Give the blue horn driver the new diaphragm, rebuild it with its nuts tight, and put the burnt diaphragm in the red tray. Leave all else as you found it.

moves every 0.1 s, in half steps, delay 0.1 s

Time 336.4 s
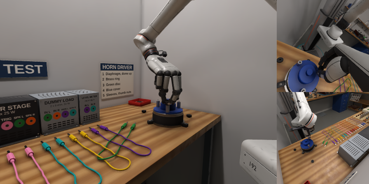C508 R532530410501600501548500412016t521547676i534585677m509585677r486561579l469559572e564425357

R503498497498592504500
R503498497498546504500
hold
R502498496
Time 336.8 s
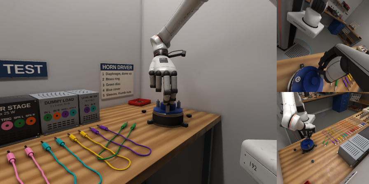C508 R532530410501600500498500400016t521547676i534585677m509585677r486561579l469559572e571424360

hold
Rt502508498i499497499m500497499
Rt500501500i500499500m500499500
R502500496500478500500t500499500i500501500m500501500
R502500496500434500500t500499500i500502500m500502500
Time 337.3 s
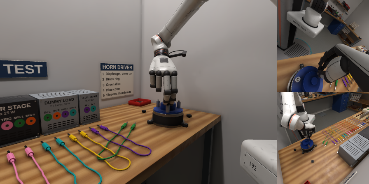C508 R532530410500600500499500400018t521546677i534585678m509585678r486561579l469559572e571424359

R500500497500402500500t500499500i500503500m500503500
R499500499499392499500t499498500i500503500m500503500
R499498499500388497500t499495499i500505500m500505500r500499502l500499502
R500498497501392499500m500505500r500497509l501497508
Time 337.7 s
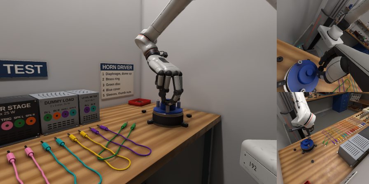C508 R532530409499600500558500418023t522544677i534588678m509588677r486561579l469559572e564425357

R500498497501390499500t500497500r500499507l500499506
R501498499501388499500i500502500r500499504l500499503
R500496500501388499500r500500503l501498504
R500496497501390499500t500501500r500501504
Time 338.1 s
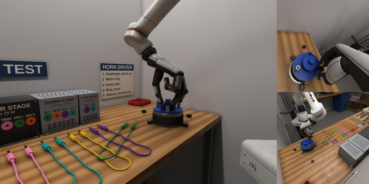C508 R532530409499600499599501487032t521539677i534592678m509593677r486559587l469557578e564419344

R500496497501390499500r500501504l501499505
R500496497503390500500r500500503
R500496497503390500500
R500498497501398501500r500499501
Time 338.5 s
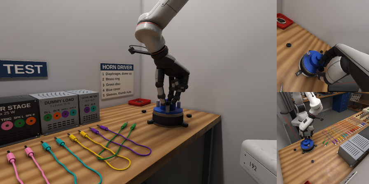C508 R532530409500600499569501573032t521540677i534593678m509593677r486559592l470555584e577411328

R500498497501402501500r500499501
R503498497501416501500r500499501
R502498496501424501500r500499501
R500498497500434503500
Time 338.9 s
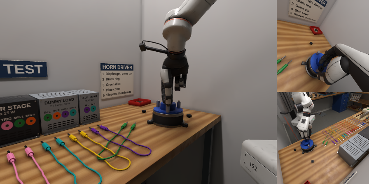C508 R532530409501600499513501599032t521540677i534593678m509593677r486558593l470555584e592407316

R500498500501462504500m501502501
R500498503501488504500
Rm500502501
Rm500502501
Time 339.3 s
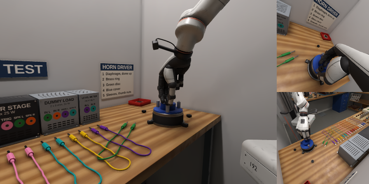C508 R532530409500600500482500598032t521540677i534593678m509592678r486557594l470555584e597407312

Rt500503500i500498501m500498501
Rt500505500i500493500m500495500
Ri500490500m500494500
Rt500504500i500494500m500494500
Rt500501500i500496500m500495500
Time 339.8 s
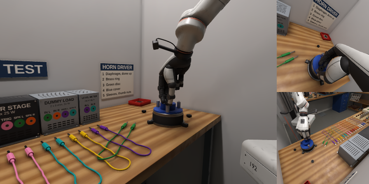C508 R532530409500600500482500598024t521544677i534588678m509589678r486557594l470555584e597407312

Rt500504499i499499499m500499499r500500499l500501499
Rt501508498i499497499m499498498r500500496l501501497
Rt501510497i499497498m499497497l501501496
Rt501510497i499495498m500495498r500500496l501501496
Rm500496499r500500496l501501496
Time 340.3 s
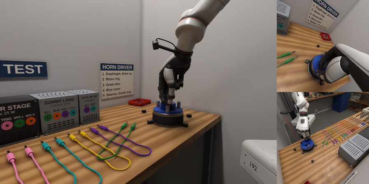C508 R532530409500600500483500598019t521546676i534585678m509586677r486557591l470556582e597407312

R500498500500498500500i499495499r500500496
Rt500509498r500501496l500501497
R501498499500508500500r499501496l500501497
R501500499500534500500
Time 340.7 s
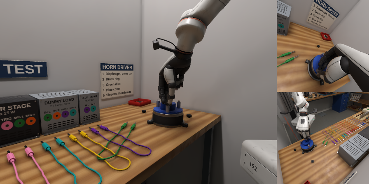C508 R532530409500600500482500598018t522546676i534584678m509585677r486558586l470557577e597407312

R500500500501558499500t500510497i499494498r499501496l500501497
R500500500500572497500t501512497i499493498m500495498
R500500500499582499500t501514496m500494498r500502498l500501498
R501500501499594499500r500502498
